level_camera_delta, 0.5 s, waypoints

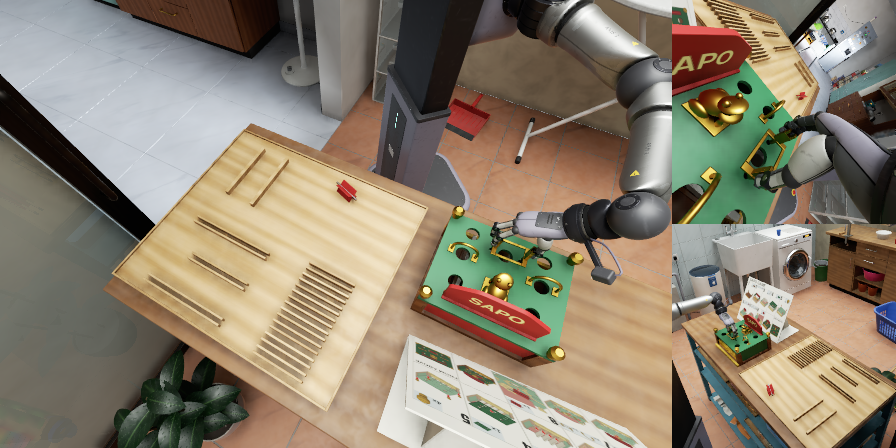R 337 611 281, 0 100 0, -89 0 46, 62, tips 12 2 105, 20 76 106, 5 76 105, -8 37 47. Base. Camera 748, -2 88 48, 100 3 0

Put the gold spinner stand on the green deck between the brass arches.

R499506500500501500485t500513500i501494500m500493499r500500500 B500500500
